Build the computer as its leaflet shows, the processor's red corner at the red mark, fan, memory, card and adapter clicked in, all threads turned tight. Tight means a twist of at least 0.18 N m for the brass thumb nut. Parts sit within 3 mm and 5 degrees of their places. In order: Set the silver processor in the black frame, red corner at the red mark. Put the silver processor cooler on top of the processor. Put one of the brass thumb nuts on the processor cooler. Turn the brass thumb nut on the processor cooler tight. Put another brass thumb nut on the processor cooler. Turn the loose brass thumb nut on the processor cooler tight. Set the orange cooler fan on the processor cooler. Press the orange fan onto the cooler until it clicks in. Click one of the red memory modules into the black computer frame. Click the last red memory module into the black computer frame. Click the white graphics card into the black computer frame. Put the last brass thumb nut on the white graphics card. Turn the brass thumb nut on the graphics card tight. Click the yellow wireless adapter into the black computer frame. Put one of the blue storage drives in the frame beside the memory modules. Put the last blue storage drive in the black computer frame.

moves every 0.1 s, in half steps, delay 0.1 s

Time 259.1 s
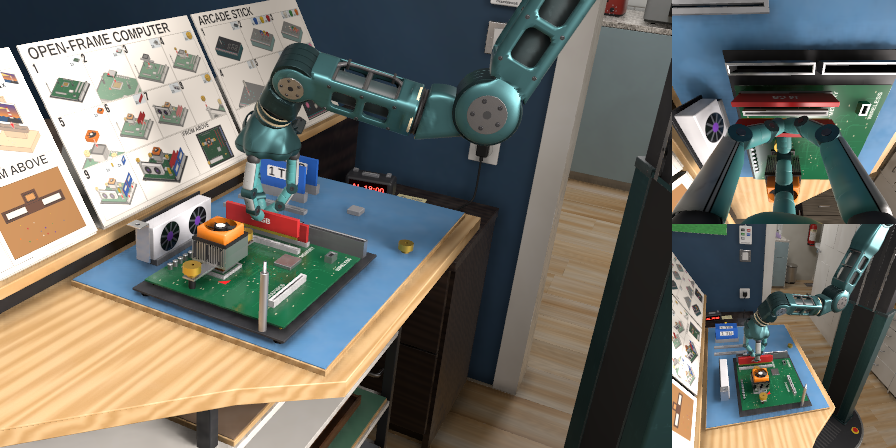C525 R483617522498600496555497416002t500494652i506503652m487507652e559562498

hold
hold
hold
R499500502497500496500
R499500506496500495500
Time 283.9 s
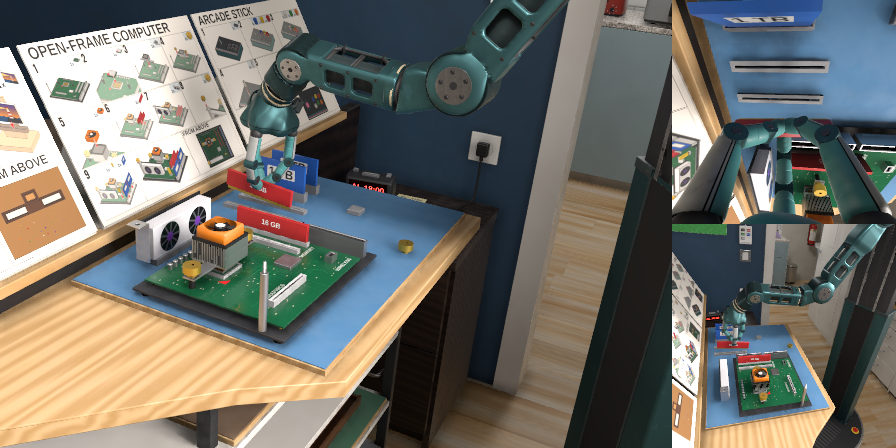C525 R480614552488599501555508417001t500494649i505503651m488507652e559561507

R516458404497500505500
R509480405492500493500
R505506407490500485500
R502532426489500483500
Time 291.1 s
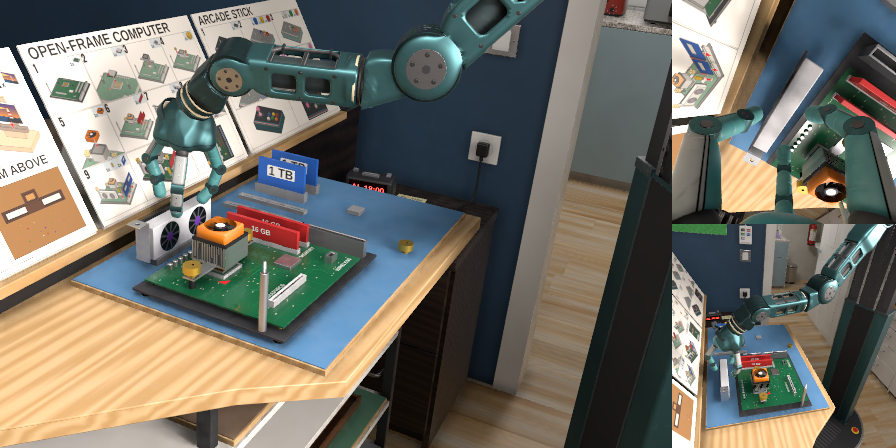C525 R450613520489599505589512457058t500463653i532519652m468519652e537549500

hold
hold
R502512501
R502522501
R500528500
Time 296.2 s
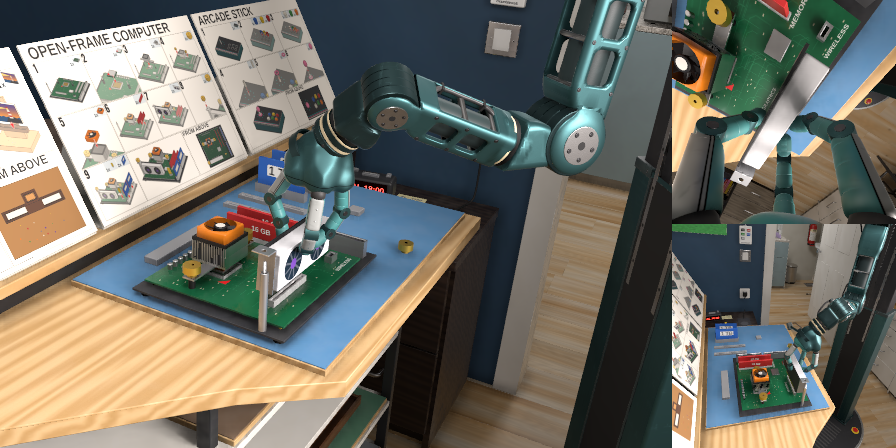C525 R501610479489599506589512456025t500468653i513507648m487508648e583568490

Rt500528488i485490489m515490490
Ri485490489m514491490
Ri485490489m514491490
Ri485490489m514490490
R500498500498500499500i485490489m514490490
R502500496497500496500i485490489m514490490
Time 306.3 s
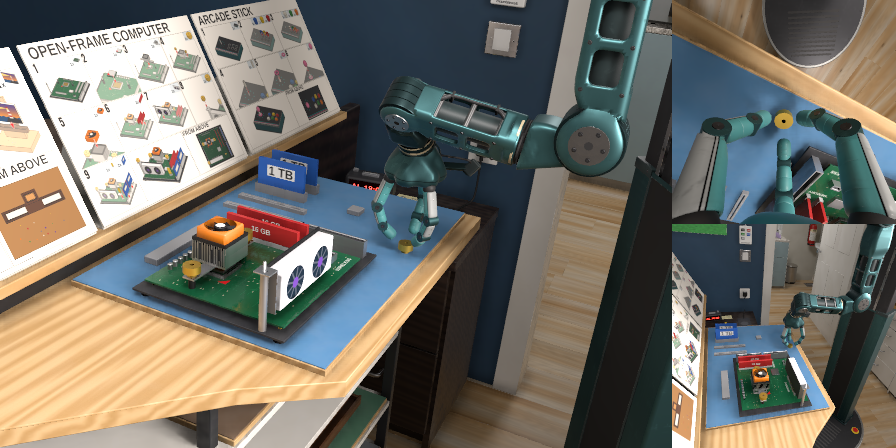C525 R542627532500600499451499413035t500474652i522513653m477513652e594568491

R500522500
R500514500
R500506500
R500502500
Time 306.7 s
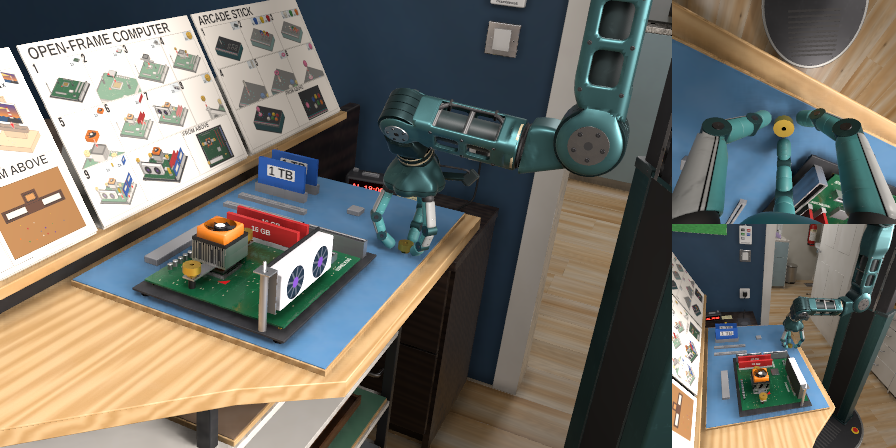C525 R542631532500600499451499413035t500474652i522513653m477513652e594568491

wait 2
Rt500503500i497498500m501499501
Rt500505500i495497500m503498501
Rt500505500m504498500
Rt500505500i495497500m505497500
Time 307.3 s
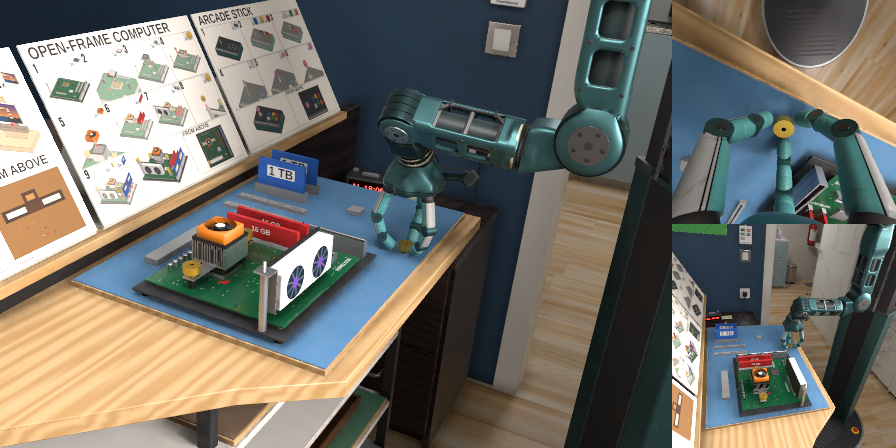C525 R542631532500600499451499413028t500478652i518511653m479512653e594568491

Rt500505500i495497500m505497500
Rt500505500i495497500m505497500
Rt500500499i499500500m505497500
Rt500503498i495497497m505497497
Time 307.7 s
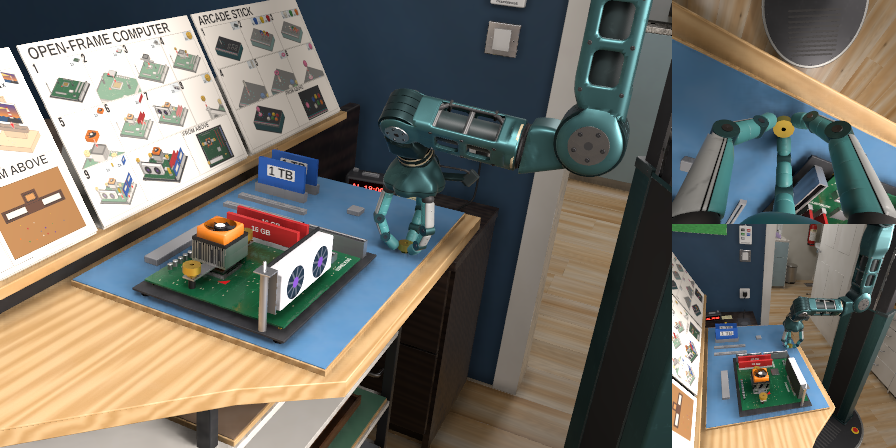C525 R542631532500600499451499413022t500481653i516509654m482510653e594568491

Rt500508496i489494494m509495494
Ri488493494m510494494
Ri489494495
Rm509495496
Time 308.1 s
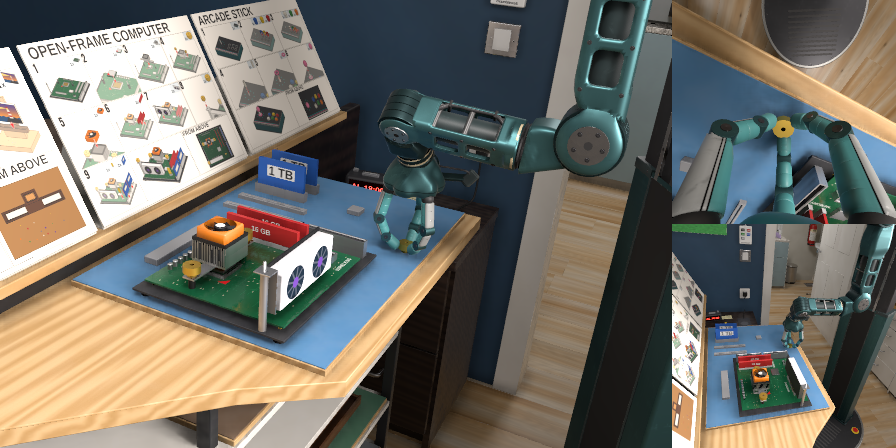C525 R542631532500600499451499413020t500481652i515509653m484509652e594568491

Rt500508497
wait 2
R500486500500502500500
R498470499501504503500t500509496i489493494
R491456495501508507500i489493494m510494495
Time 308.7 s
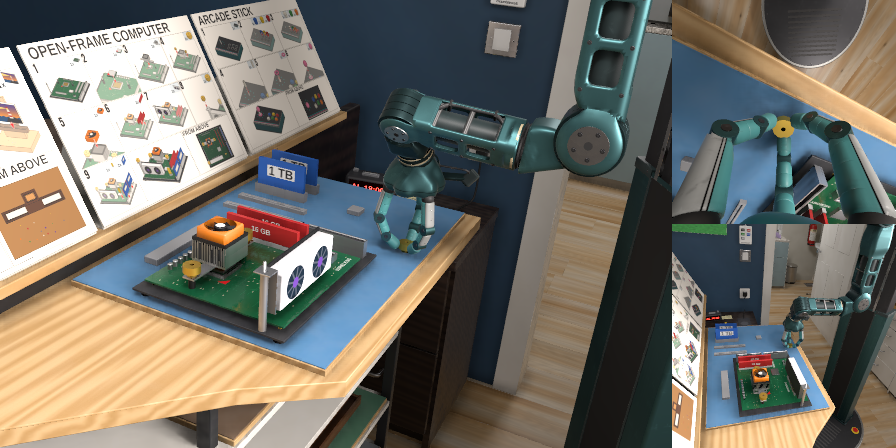C525 R542630532500600499451499413020t500481652i515509653m484509652e594568491

R485448490499514513500i489492493
R475448484498520520500i488492493
R468456480498526524500i488492494m510493495
R463466480497528526500t500510496i488492494m511493495
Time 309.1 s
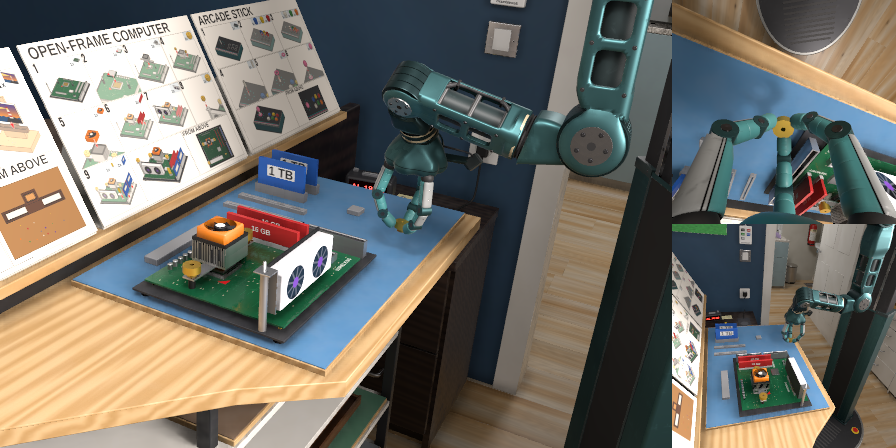C525 R539620530490600500443494418020t500481652i515509652m484509652e595568491

R463476480496526528500i488492493m511493494
R463482480494526527500t500511495i487491492m511493494
R464484478492526527500i487491492m512493494
R464486478490526526500i487491493m512492494
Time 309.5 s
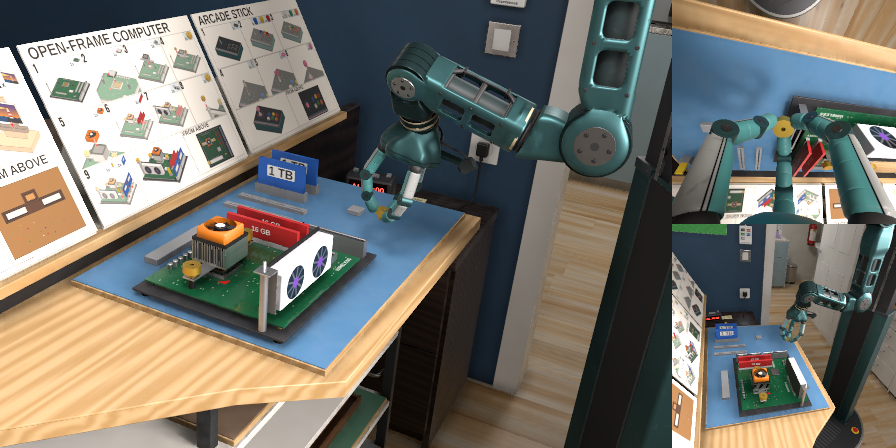C525 R530614526471596502430480431019t500481652i515509652m484509652e596568491

R464488478488526526500i487491493m512492494
R463488475485526524500i487491493m512492494
R466488475483526523500i487490492m512492494
R466488475483526523500i487490492m512492494
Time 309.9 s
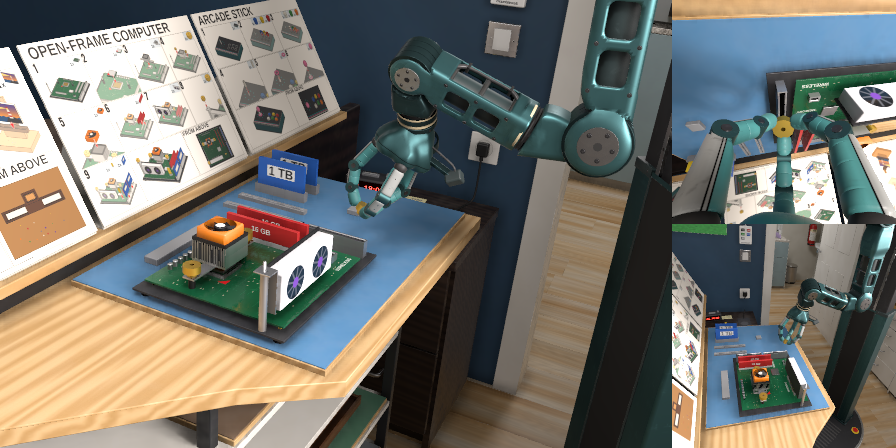C525 R521611520452588501423459451019t500481652i515509652m484509652e596568491

R469490474482528520500i487490492m512492494
R471488470479528518500i487490493m512492494
R472488468479526518500i487490493m512492494
R474490468478526515500i487490493m512492494
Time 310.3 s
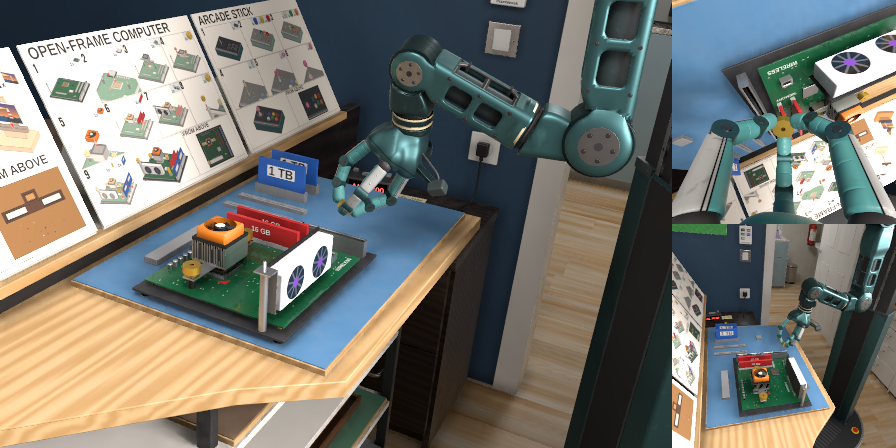C525 R515608515442581501422444471019t500481652i515509652m484509652e596568491

R479490468477528513500i487490492m512492494
R480488466476528510500i487490492m512492494
R484488464476528510500i487490492m511492494
R486490463476528507500i487490493m511492494
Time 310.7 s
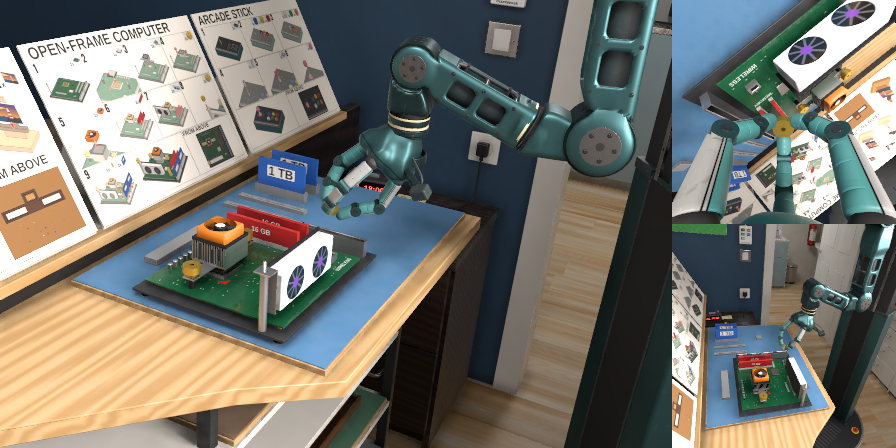C525 R510606508434575501425434497019t500481652i515509652m484509652e596568491

R489492462475530504500i487490493m511492494
R490492460474530502500i488490493m511492494
R490494460474528497500i487490492m511492494
R492496461475528495500i487489492m511492494
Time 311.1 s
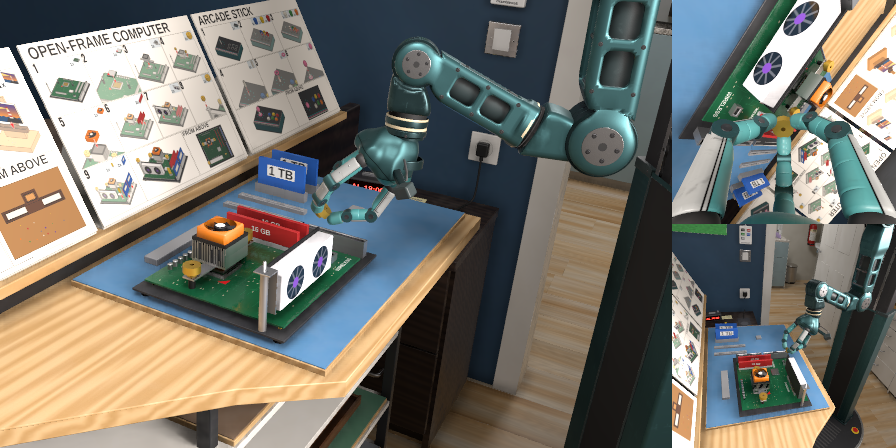C525 R507604500432573503430434525019t500481652i515509653m484509652e596568492

R491498463476528494500i487489492m511491494
R491498463475528491500i488489492m511491494
R489498462476528489500i488489492m511491494
R486500463478528486500i488489492m511491494
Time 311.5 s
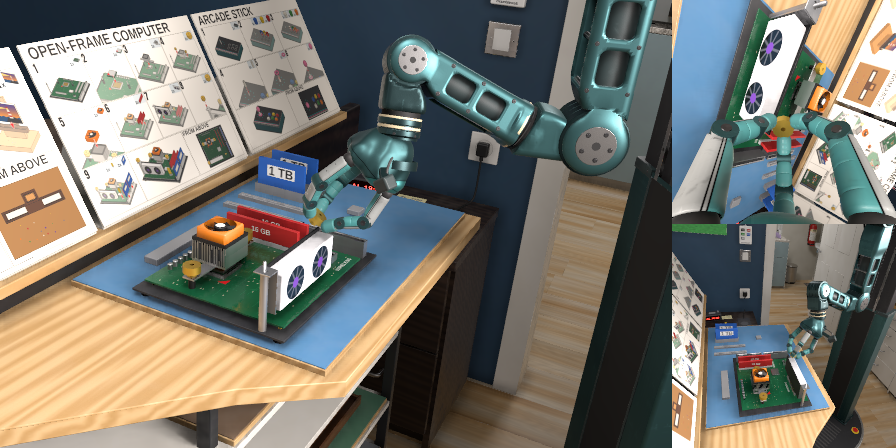C525 R505603491436577504435444550019t500481652i515509653m484509652e593568493

R484502464479528484500i488489493m511491494
R483500465480528482500i488489493m511491494
R483500465481528480500i488489493m511491494
R483498465484528480500t500512495i488489492m511491494
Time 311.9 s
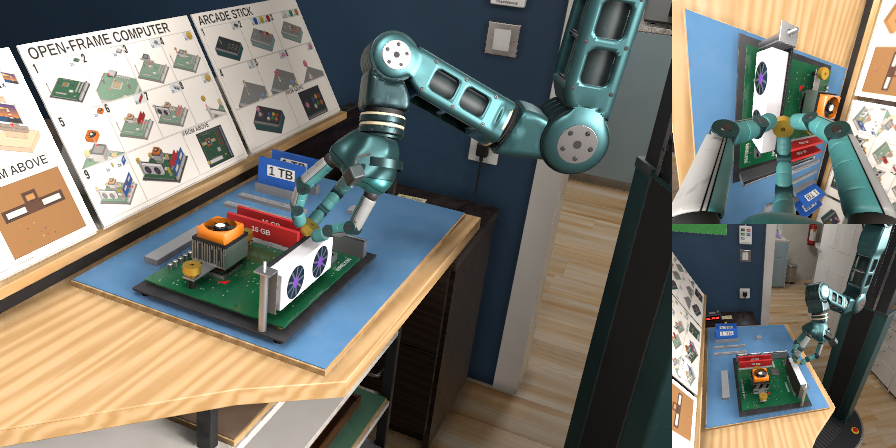C525 R502604483448585504443462573019t500481652i515509653m484509652e583568493

R481496464484528480500i488489492m511491494
R481494464484526480500i488489492m511491494
R480494466486528479500t500511495i488489492m511491494
R480492466487528477500i488489492m511491494
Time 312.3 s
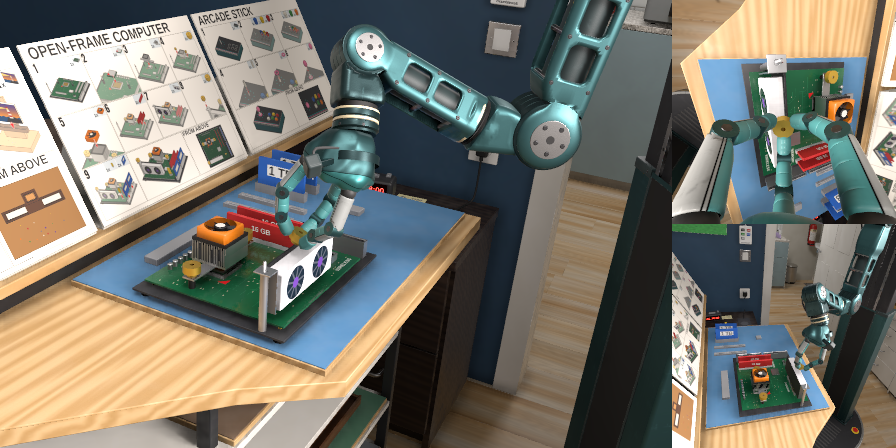C525 R498603476461592503454477586019t500481652i515508652m484509652e575567492

R479490468489528478500i488489492m511491494
R478488470490528476500i488489493m511491494
R478486470490530476500i488489493m511491494
R478488470492530477500i488489493m511491494
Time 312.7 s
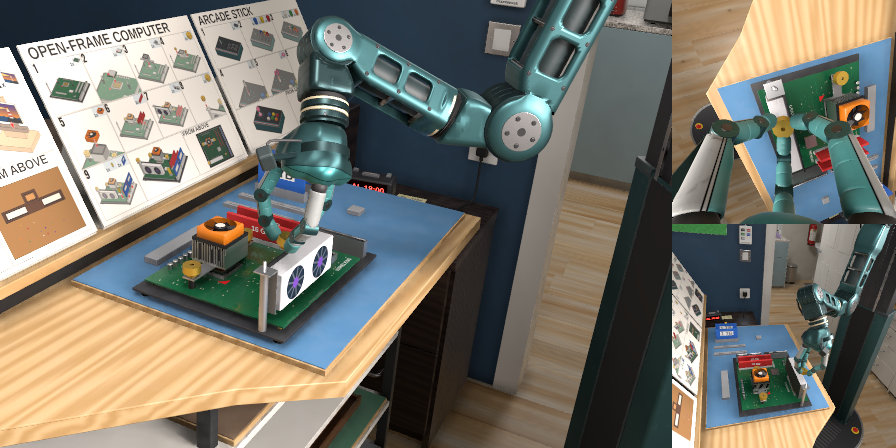C525 R494601468480598502473492596019t500481652i515508652m484509652e562563490

R478490470494530478500t500512495i488489492m510491494
R479494475496526482500i488488492m510491494
R481500480496520486500i488488492m510491494
R487504486499514490500i488488492m510491494
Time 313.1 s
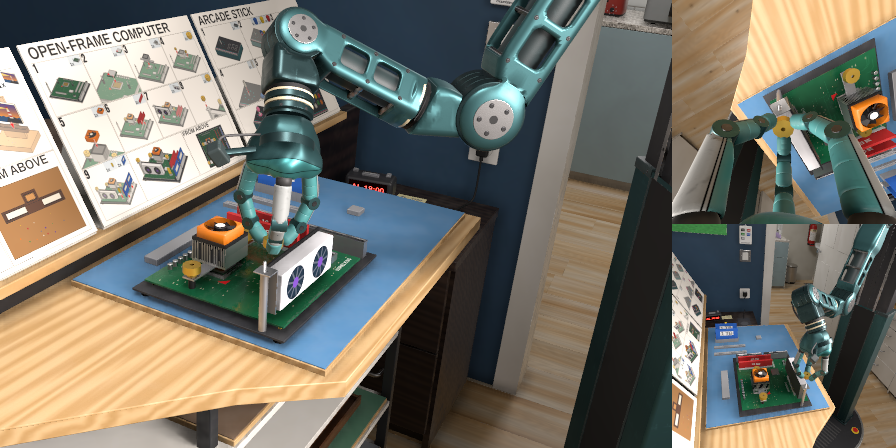C525 R490600463494600501491498600019t500481652i515509652m484509652e555561488

R493506492499510493500i488488492m510491494
R496504495499506497500i488488492m510491494
R498504499i488488492m510491494
Ri488488492m510491494
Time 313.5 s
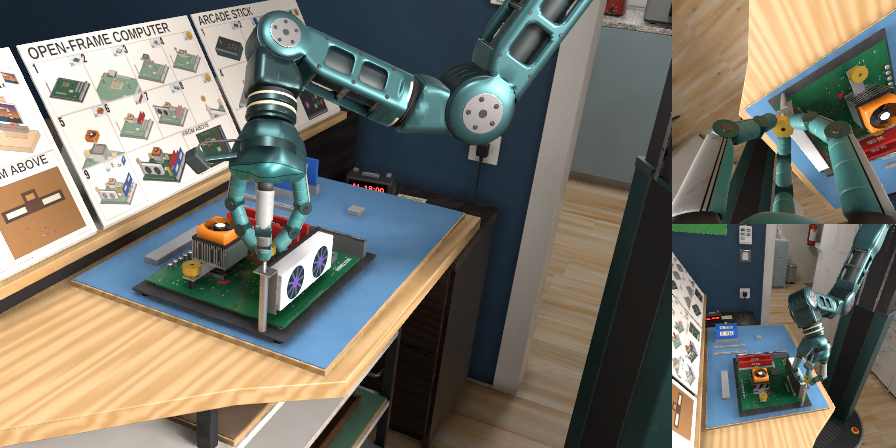C525 R488601461500600500499500600019t500481652i515509652m484509652e551559487

Ri488488492m510491494
Ri488488492m510491494
Ri489488492m510491494
Ri489488492m510491494
R500502500i489488492m510491494
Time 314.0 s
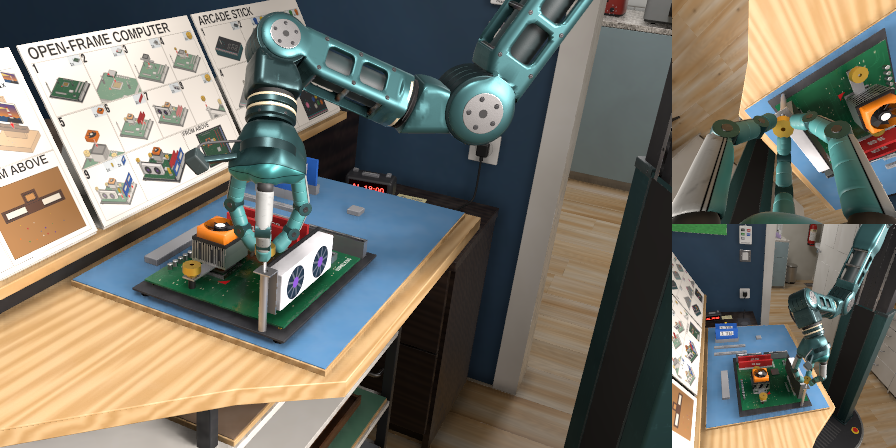C525 R488601461500600500499500600019t500481652i515509652m484509652e552559487

R502504501i489488492m510491494
R502504501i489488492m510491494
R500504500i489488493m510491495
R500506500i489488493m510491494
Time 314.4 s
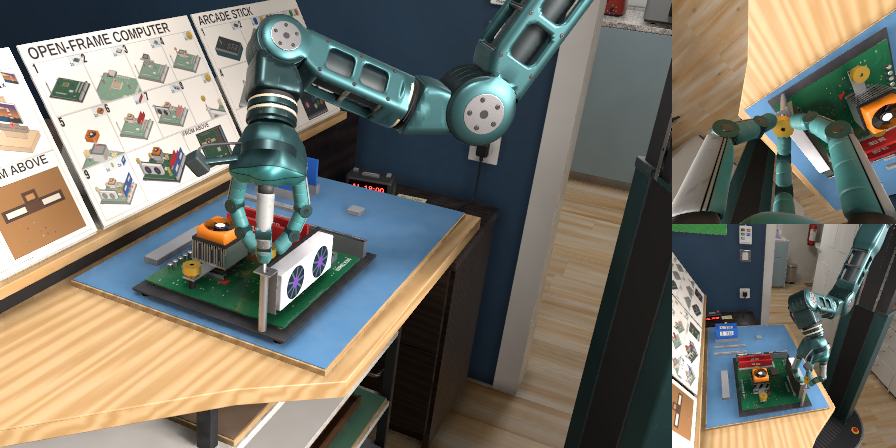C525 R488602461500600500499500600019t500482652i515509652m484509652e552559487

R500510500i489488493m510491494
R500512500i489488493m510491494
R500512500i489488493m510491494
R500512500i489488493m510491495
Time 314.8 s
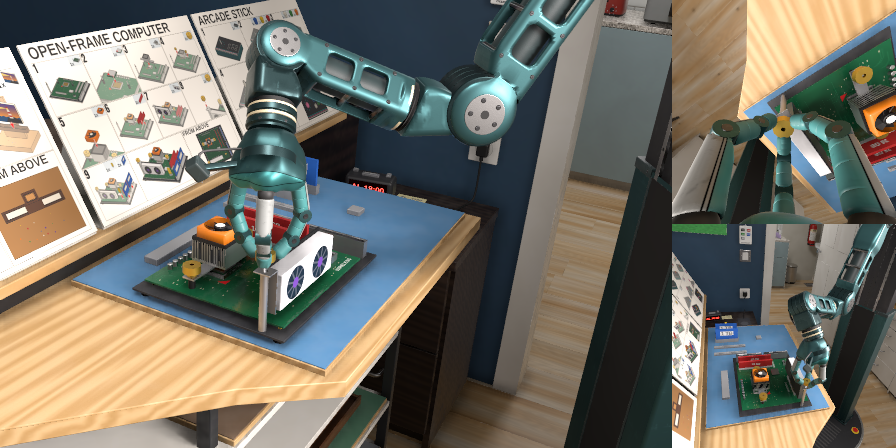C525 R488604461500600500499500600019t500482652i515509652m484509652e552559487

R500510500i489488493m509491495
R500506500i489488493m509491495
Ri489488493m510491494
Ri489488493m510491494
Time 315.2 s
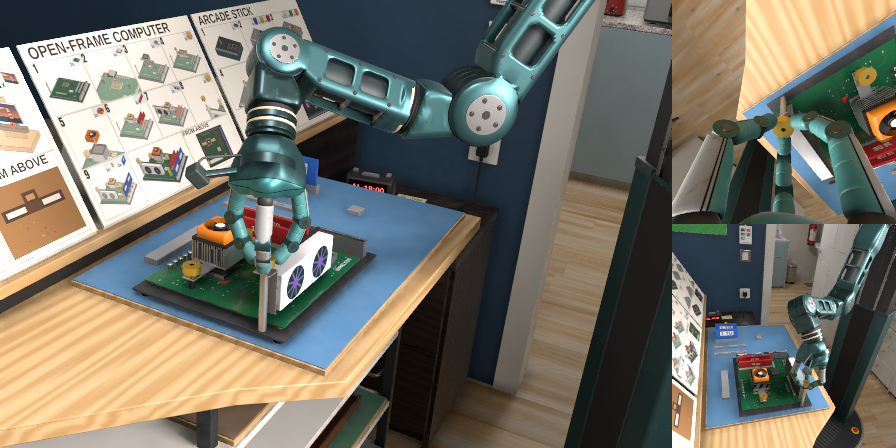C525 R488606461500600500499500600019t500482652i515509652m484509652e553559487

Rt500512494i489488493m510491494
R500504500500508500500i489488493m509491495
R500504500500542500500i489488493m509491495
R502504501500578500500i489488493m510491495
R502504501500598500500i489488493m510491494
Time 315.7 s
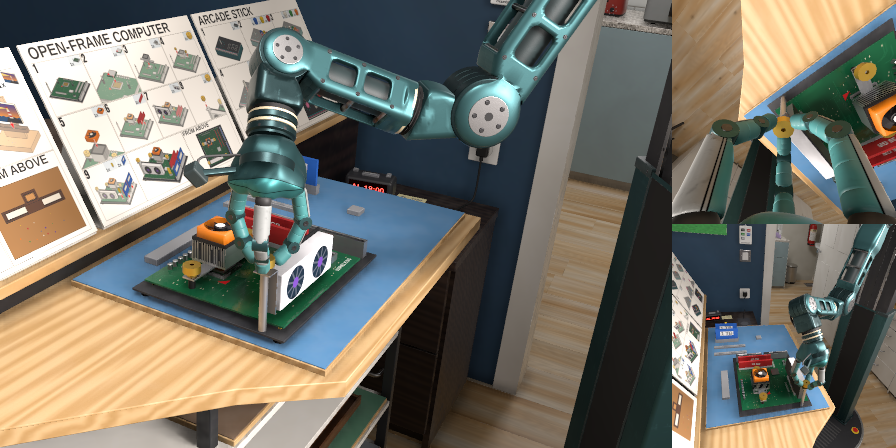C525 R488606461500600500511500599019t500482652i515509652m484509652e554560488

R500504500500604500500i489488493m510491494
R500504500500604500500i489488493m509491494
R500502500500596500500i489488493m509491495
R500502500499560502500i489488493m509491495
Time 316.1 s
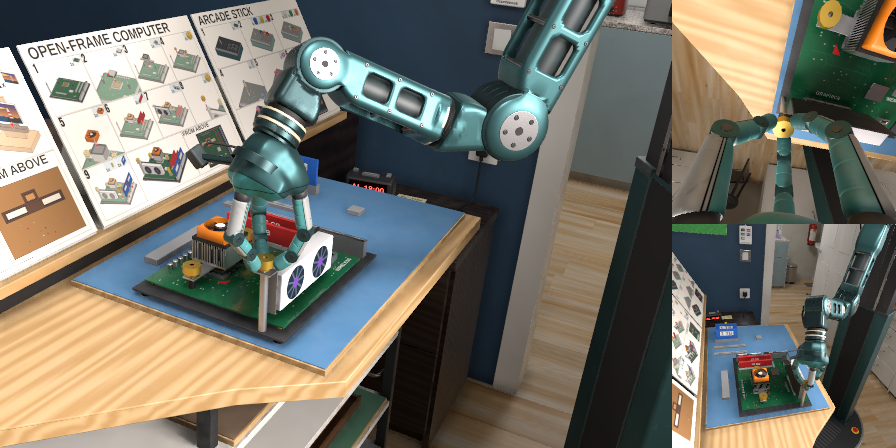C525 R488606461500600500574500567019t500482652i515509652m484509652e564564487

R500502500499524502500i489488493m510491495
Ri489488493m510491495
Ri489488493m510491495
Rt500509496i491491495m507493496
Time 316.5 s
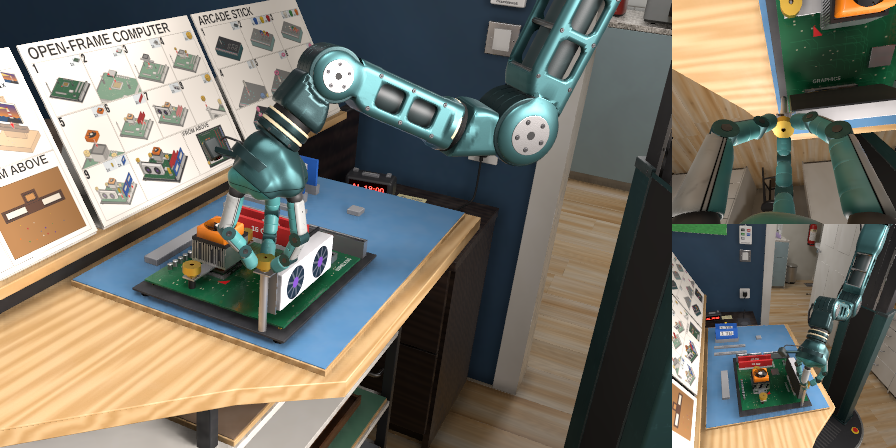C525 R488606461500600499590501544021t500481652i516509653m483510653e566565486

Rt500503499i497497499m503498499
Rt500499500i501500500m499500500
Rt500499500i501501500m499501500
Rt500498500i502501500m498501500
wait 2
R500500500
Ri502501500
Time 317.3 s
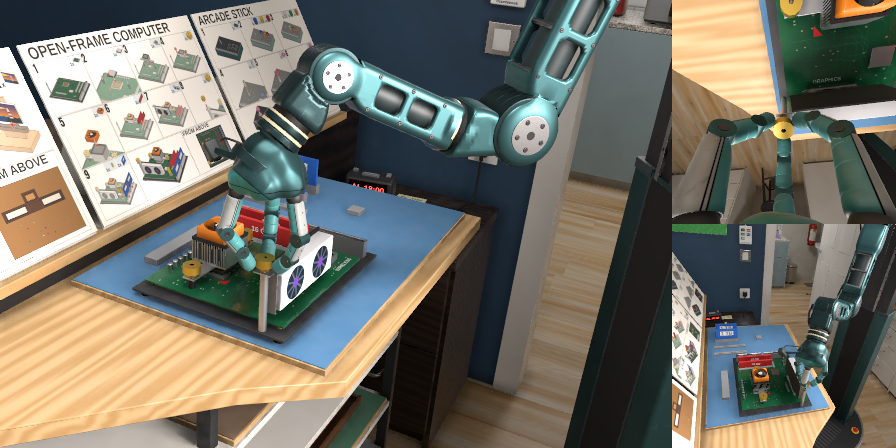C525 R488606461500600500590500544025t500479652i518510653m481511653e566565486

R500494500t500499500
R500488500
R499478497
R501472498
R501480498
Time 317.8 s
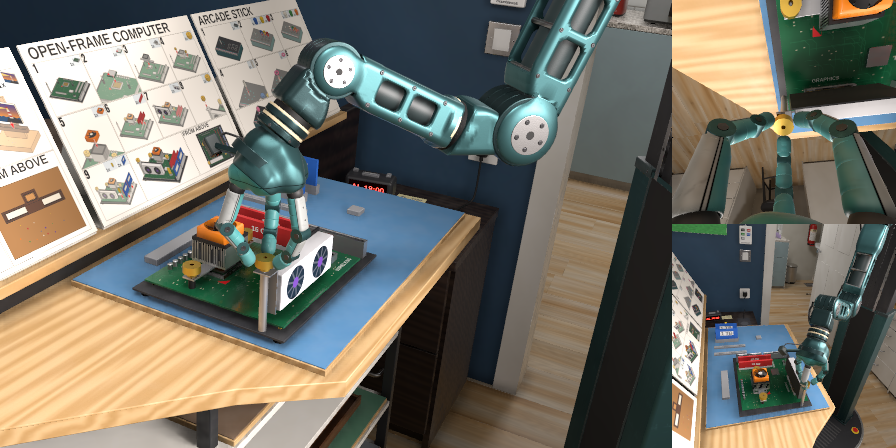C525 R488604461500600499590501544027t500478652i519511653m481511653e565564486

R500492500501500498500
hold
hold
hold
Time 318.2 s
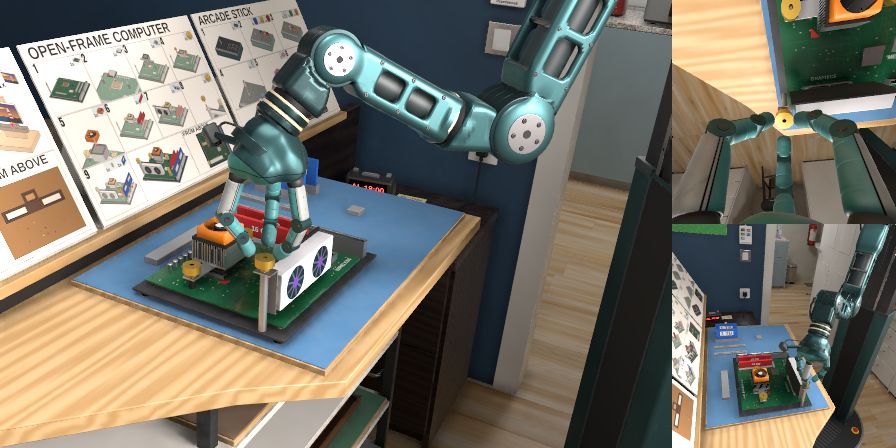C525 R488601460500600500590500545027t500478652i519511653m481511653e564564485

hold
Rt500505500i495497499m505497499
hold
Ri495497500m505497500
Rt500505500i496498500m504498500
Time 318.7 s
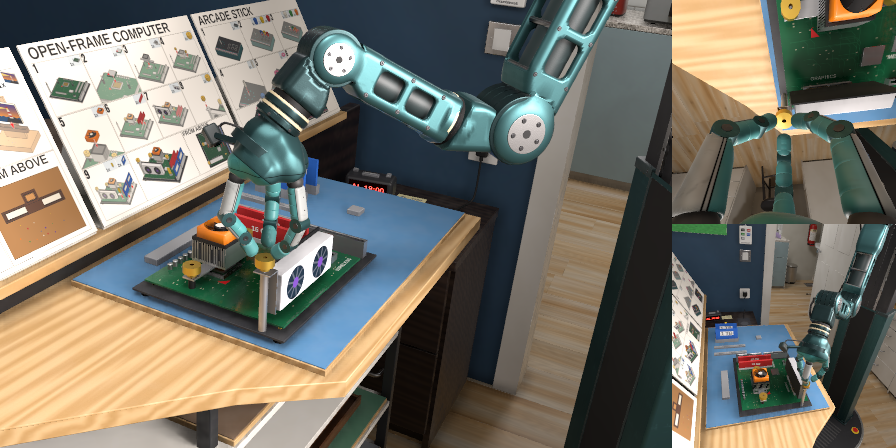C525 R488601460500600500590500545017t500483652i515509652m485508652e564564485

Ri496498500m504498500
Rt500505500i495497500m504498500
Rt500505500m504498500
Rt500505500i496498500m504498500
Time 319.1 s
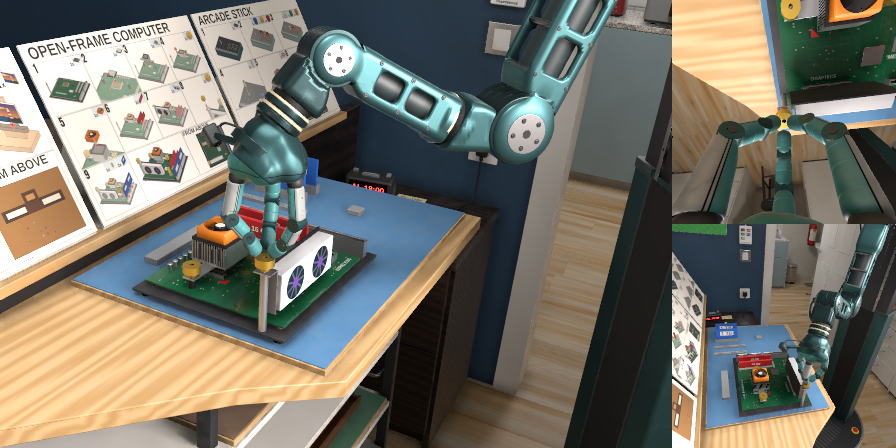C525 R488601460500600500590500545009t500487652i511506653m489506652e564564485

Rt500505500i495497500m504497500
Rt500505500m504497500
Rt500505500i495497500m504497500
Rt500504498i495497497m505497497
